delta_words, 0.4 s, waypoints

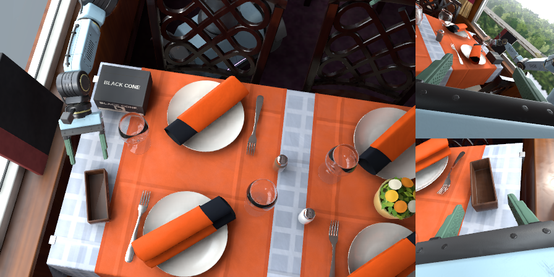R -313 1230 392, 14 56 -82, -98 0 -18, 80. L 451 1044 848, -78 7 -62, -60 -36 71, 110. Camera 1306, 2 94 34, 100 -2 0

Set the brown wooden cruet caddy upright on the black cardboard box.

R right 7 down 39 near 32 cw 1 close 4 L right 0
